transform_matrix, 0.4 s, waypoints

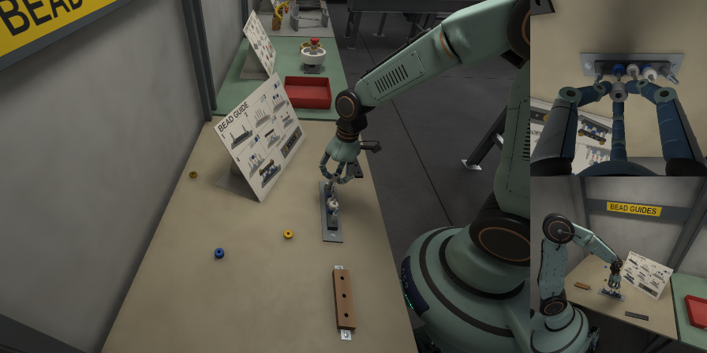R 256 -264 131, 0 0 -100, 55 84 0, 22, tips 0 -19 146, 17 10 146, -17 9 146. Base. Camera 449 312 703, 3 -70 -71, -100 -4 -1
matrix: -0.838 0.546 0.003 0.256 0.546 0.838 -0.005 -0.264 -0.005 -0.002 -1.000 0.131; gripper: 0.022; thumb: 0.000 -0.019 0.146; index: 0.017 0.010 0.146; middle: -0.017 0.009 0.146
base: 0.000 0.000 0.000

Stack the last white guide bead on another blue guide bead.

matrix: -0.838 0.545 0.003 0.256 0.545 0.838 -0.005 -0.264 -0.005 -0.003 -1.000 0.104; gripper: 0.007; thumb: 0.000 -0.012 0.143; index: 0.008 0.003 0.141; middle: -0.009 0.005 0.143
